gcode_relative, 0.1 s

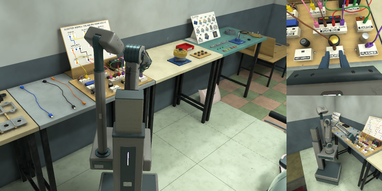R 508 10 941, 48 42 -77, 67 -75 1, 26. Base. Camera -1247 -33 1808, 86 -2 -50, 0 -100 4

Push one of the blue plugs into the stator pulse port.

G91 G1 X-9.2 Y11.3 Z7.5 A-0.8 B1.2 C-0.1 S30.2
